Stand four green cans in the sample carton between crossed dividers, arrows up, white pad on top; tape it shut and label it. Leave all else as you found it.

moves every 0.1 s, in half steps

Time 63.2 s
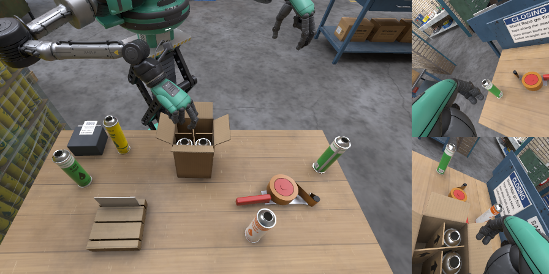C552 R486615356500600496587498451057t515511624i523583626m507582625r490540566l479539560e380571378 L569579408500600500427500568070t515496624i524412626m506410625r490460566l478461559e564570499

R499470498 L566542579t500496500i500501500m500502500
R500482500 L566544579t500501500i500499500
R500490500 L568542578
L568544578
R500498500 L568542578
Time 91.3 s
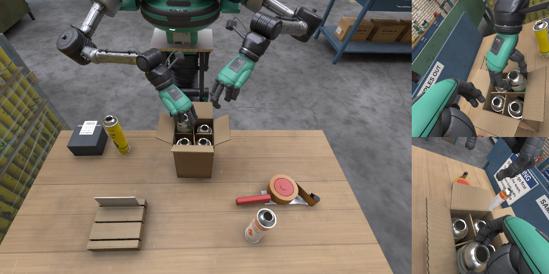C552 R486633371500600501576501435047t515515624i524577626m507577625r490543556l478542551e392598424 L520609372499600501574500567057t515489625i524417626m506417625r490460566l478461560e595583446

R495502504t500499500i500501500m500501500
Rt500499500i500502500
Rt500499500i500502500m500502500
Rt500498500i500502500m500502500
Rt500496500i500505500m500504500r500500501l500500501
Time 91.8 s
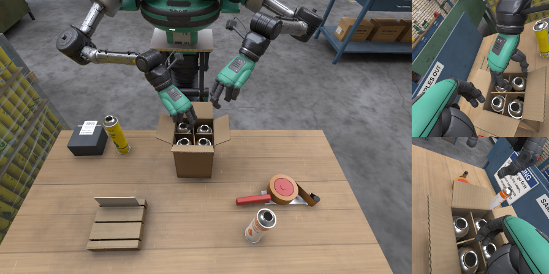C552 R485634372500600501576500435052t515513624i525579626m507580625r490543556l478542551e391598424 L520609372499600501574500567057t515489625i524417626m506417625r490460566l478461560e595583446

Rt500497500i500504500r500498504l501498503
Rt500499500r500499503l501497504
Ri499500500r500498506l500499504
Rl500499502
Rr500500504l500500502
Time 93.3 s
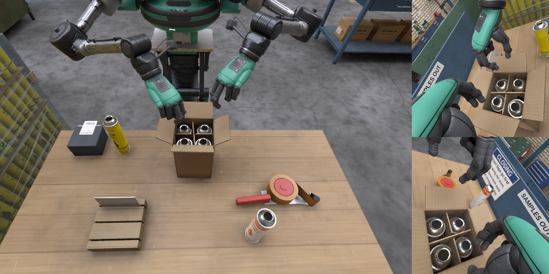C552 R477620363500600500568500427030t515524625i524569626m507570625r490541566l479539560e390593422 L520609372499600501574500567057t515489625i524417626m506417625r490460566l478461560e595583446

R422496424497530499500m500499500e477484506
R423504425497530499500t501503499i500496499m500496499r500500499
R423514425496532501500t500502500i500499500m500499500r499500500
R426526429496532501500
R429538430496532499500i500501500
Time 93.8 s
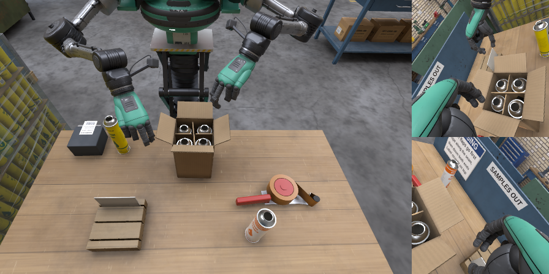C552 R458623343501600498546498411026t515526624i524567626m507567625r490541566l479539560e386591423 L520609372499600501574500567057t515489625i524417626m506417625r490460566l478461560e595583446

R432550435497532499500
R436560440496530499500
R441568442496530499500
R442572444496530501500
R445572445496530501500
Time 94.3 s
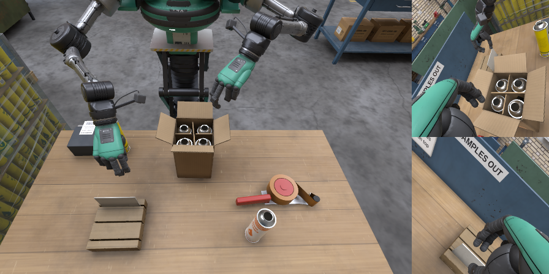C552 R442639328500600495521495402026t515526625i524567625m507567625r490541566l479539560e388595424 L520609372499600501574500567057t515489625i524417626m506417625r490460566l478461560e595583446

R445572447496528501500
R454564455497526499500
R463550462497522499500
R474536473496516501500
R481526481496510501500
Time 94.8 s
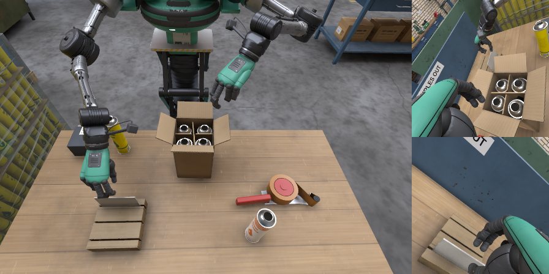C552 R432652317500600494502494400026t515526625i524567625m507567625r490541566l479539560e395598422 L520609372499600501574500567057t515489625i524417626m506417625r490460566l478461560e595583446

R490516489498506501500
R494508494
R499502496
hold
hold
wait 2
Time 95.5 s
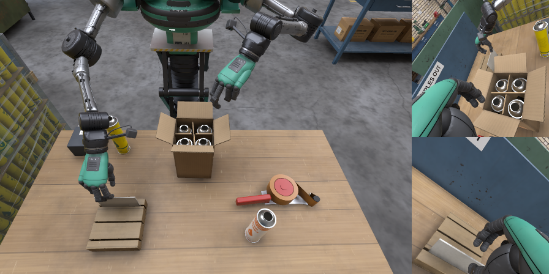C552 R431654316499600493500493400026t515526625i524567625m507567625r490541566l479539560e397598421 L520609372499600501574500567057t515489625i524417626m506417625r490460566l478461560e595583446

R501518496500498500500t500503500i500498500m500497500
R502536489499496498500t500504499i500499500m500499500
R503544490501496497500t501509498i500497499m500496499r500500498l500500498
R502538493500496500500t500501500i500501500m500499500r501500500l500499500
R501534497t500504499i500498500m500497499r500500499l500500499
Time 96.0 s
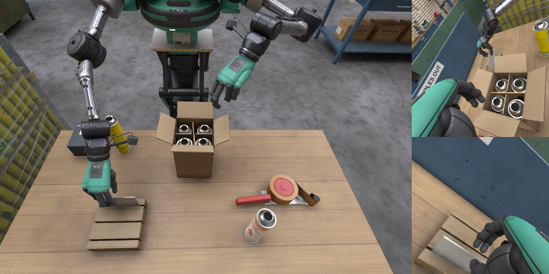C552 R432661314500600494503494400017t515533623i524565625m507564625r490540565l479539559e401599420 L520609372499600501574500567057t515489625i524417626m506417625r490460566l478461560e595583446

R500530500t500498501i500500501m500499501r500500501l500500501
R498522501t500502500i500496500m500496500
R500512500t500502501i500496500m500496501
R500504500i500495500m500495500
Rt500503500i500495500m500495500
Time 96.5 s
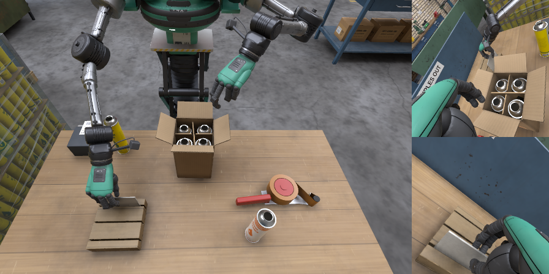C552 R432666314500600493503493400012t515534624i524561625m507560626r490540566l478539560e404601420 L520609372499600501574500567057t515489625i524417626m506417625r490460566l478461560e595583446

Rt500504500i500495500m500494500
Rt500505500i500495500m500495500
Ri500495500m500494500
Rt500504500i500495500
Rt500502499i500498500m500498499
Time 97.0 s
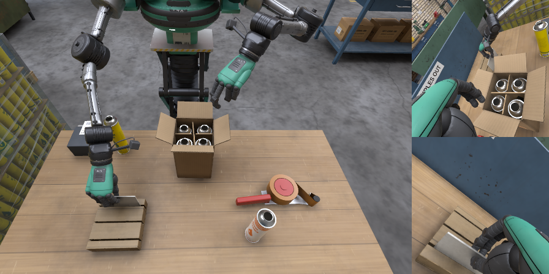C552 R432666314500600493503493400001t515538625i524554626m507553626r490540566l478539560e404601420 L520609372499600501574500567057t515489625i524417626m506417625r490460566l478461560e595583446

Rt500507498i499498499m499497498r500500499l501500499
Rt501513495i499496497m499495496r500500497l501500497
Rt501515494i499495497m499493496
Rr500500497
R501490502t501513495i498494498m499492496r500500497l501500498e492494494 L515500501
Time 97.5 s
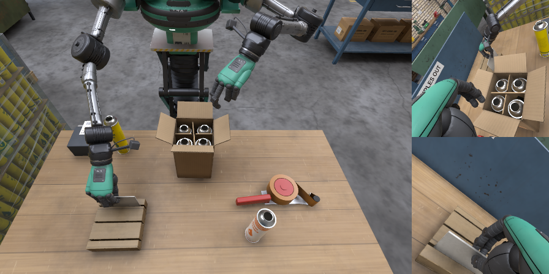C552 R431666314500600493503493400000t515540624i524553625m506553625r490540563l479539557e404601420 L520609372499600501574500567057t515489625i524417626m506417625r490460566l478461560e595583446

R500470500l501501498 L542500500
R500448500r500500497l501501498 L561500500
R500428500i499494498l500500498 L560498502
R506414504497500499500r500501497l500500498 L545498501
R513406512493500498500 L532500501
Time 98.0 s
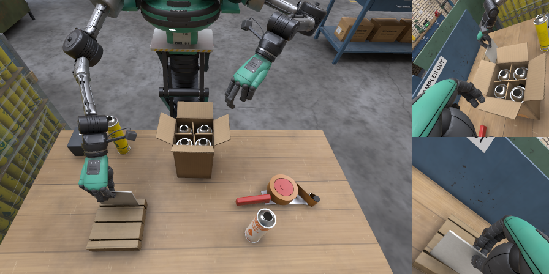C552 R432653314500600492503492400000t515540624i523554625m506553625r490540559l479540554e398597420 L532609373499600501574500567057t515489625i524417626m506417625r490460566l478461560e599580453

R521404522487500500500r500501498l500501498 L521500499
R527398529483502500500e453484517 L511498500
R530396532481502500500 L506500500
R533396533479500501500r500501499l500501499 L503500501
R532396531479500501500
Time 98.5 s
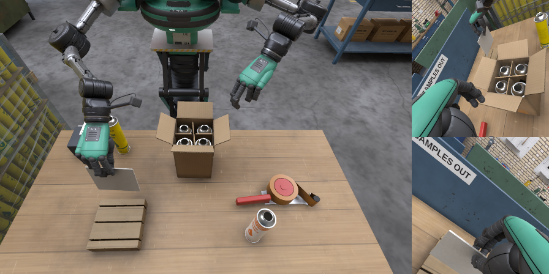C552 R439627321500597477502477403000t515540624i523554625m506553625r490541557l478541552e387594424 L535609373499600501574500567057t515489625i524417626m506417625r490460566l478461560e600579455

R532396531480500498500
R532396531480500498500r499501499
R532396531478500499500e489480498
R542412540479502501500
R558442556479502501500
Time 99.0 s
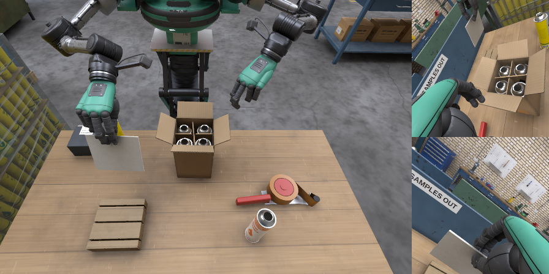C552 R447601329500591459501459409000t515540624i523554625m506553625r490543556l478542551e383590425 L535609373499600501574500567057t515489625i524417626m506417625r490460566l478461560e600579454

R576472571479500501500
R582492577479500501500
R583500579479500501500
R583502579480500498500e534528494
R584504581480500498500e542526492
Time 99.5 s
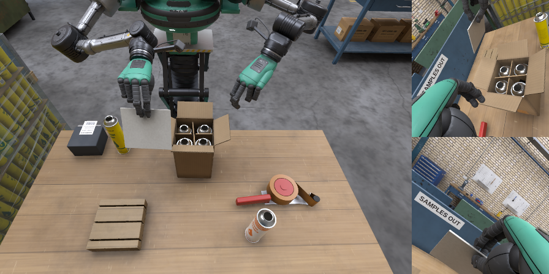C552 R466598348501582443501443418000t515540624i523554625m506553625r490543556l478542551e389597425 L535609373499600501574500567057t515489625i524417626m506417625r490460566l478461560e600579454

R583508579479502501500e552530490
R585518578479502501500e559534492
R582526577479500501500e562536495
R574532571481500500500e559534498
R561532559483500500500e551530501
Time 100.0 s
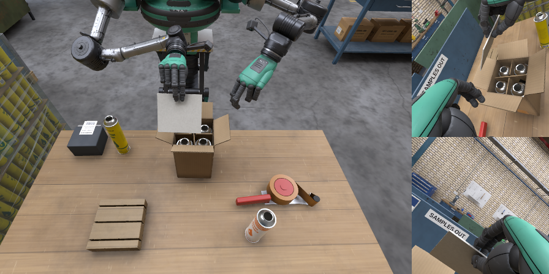C552 R487602367500570429500429430000t515540624i523554625m506553625r490543556l478542551e403605423 L535609373499600501574500567057t515489625i524417626m506417625r490460566l478461560e600579455

R547524543487500500500e541520502 L500498500
R532518531492500501500e530514502
R520512521494500500500
R513510512
hold
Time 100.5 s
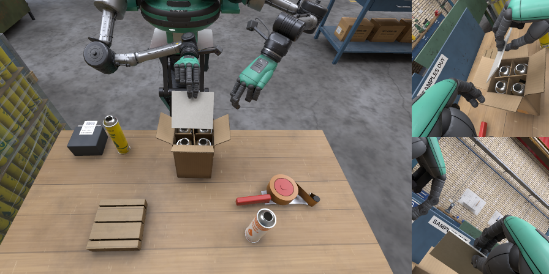C552 R494606375500564423500423436000t515540624i523554625m506553625r490543556l478542551e410609424 L535609373499600501574500567057t515489625i524417626m506417625r490460566l478461560e600579455

hold
hold
hold
R501520496497496503500
R500540489493494505500
R500546487491494505500
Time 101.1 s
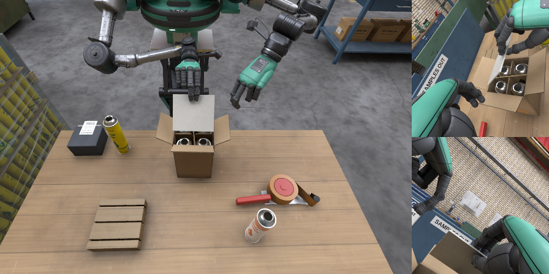C552 R495610374501563422502422437000t515540624i523554625m506553625r490543556l478542551e408609425 L535609373499600501574500567057t515489625i524417626m506417625r490460566l478461560e600579455

R499538492
R500532494496498501500
R500530494496498501500e497500503
R500528494t500512496i499493497e498500501
R500528494497500499500e501502502
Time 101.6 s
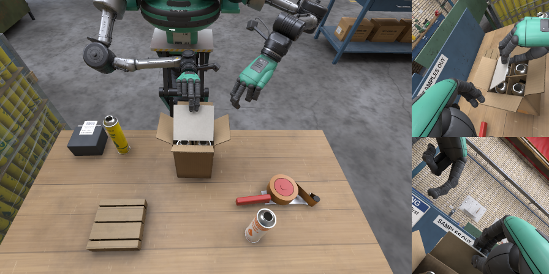C552 R495619371501559419505420441000t515540624i524553625m506553625r490543556l478542551e407610426 L535609373499600501574500567057t515489625i524417626m506417625r490460566l478461560e600579455

R500526494497500499500
R500518494496500499500
R500514494
R500510494t500510497i499496499m500495498
R499506498508502499500t500504499i499499499m500498499
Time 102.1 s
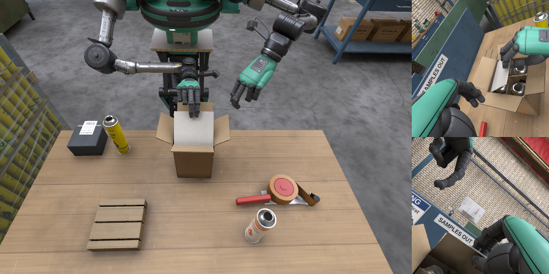C552 R495624370502557418504418443000t515539624i524553625m506552625r490543556l478542551e407611427 L535609373499600501574500567057t515489625i524417626m506417625r490460566l478461560e600579455

R499504503518506498500t500499500i500501500m500501500
R500502506528508496500t500499500m500501500
R502506506535508496500t500498500i500502500m500502500
R501510502537504497500t500498500i500502500m500502500e510500499
R500516500540502499500t500494500i500506500m500507500r500499501l500499501e507498495
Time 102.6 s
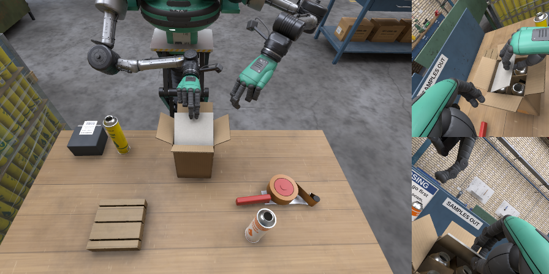C552 R495626371499575434500434425004t515536624i524555625m506555626r490543556l478542551e410613428 L535609373499600501574500567057t515489625i524417626m506417625r490460566l478461560e600579455

R499518496540500499500t500489500i500511501m500512500r501497503l500500503
R501522497538500499500t500491500r500498506l500499504
R501514504529500498500i500507500r500499504l501497504
R500504513519500500500i500503500r500500503l501498505
R499494515510500499500r500500502
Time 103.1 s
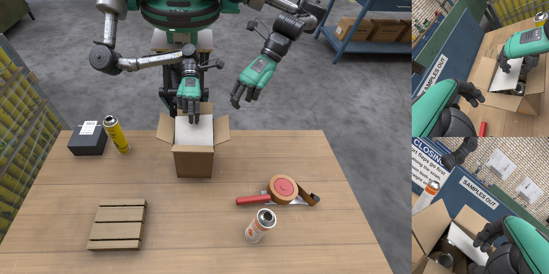C552 R495631372499591458499458409025t515526624i524567625m506567626r490540561l478539556e412613428 L535609373499600501574500567057t515489625i524417626m506417625r490460566l478461560e600579455

R500486517m501501500r500500502
R501470515500500500500r500500502l500500502
R500456513r500500502
R501452508r500500502e507484485
R500458506r500500502
